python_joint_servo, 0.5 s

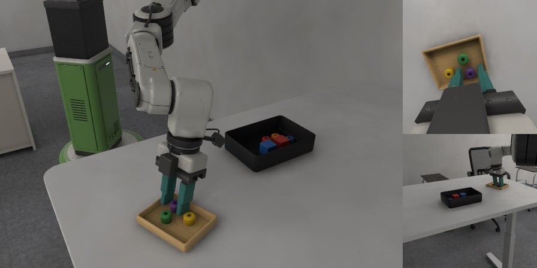R joints 91 83 -93 29 -103 75 -122, 509 -691 24, -11 -21 -97, -88 48 0, 36. Torso joints 390. Camera 704 -1230 516, -22 84 -50, 97 25 0
arm.servo_j([1.591, 1.448, -1.617, 0.498, -1.790, 1.310, -2.126])
arm.gripper.move(0.036)
torso.move(0.390)

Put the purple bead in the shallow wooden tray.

arm.servo_j([1.674, 1.551, -1.610, 0.682, -1.761, 1.418, -2.046])
